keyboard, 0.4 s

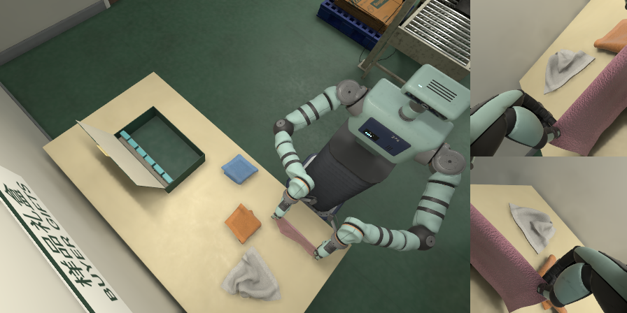R 269 1118 241, 4 100 5, -69 7 -72, 1, tips 13 34 103, 14 48 104, 3 47 104. L 421 1120 96, 5 100 5, 69 -7 72, 1, tips 13 -34 103, 16 -48 105, 3 -47 104. Base. Camera 1257, 7 91 41, 100 -7 0

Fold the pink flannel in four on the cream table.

R> d3 f3 w3 k1 x1 L> d4 f3 w4 x1
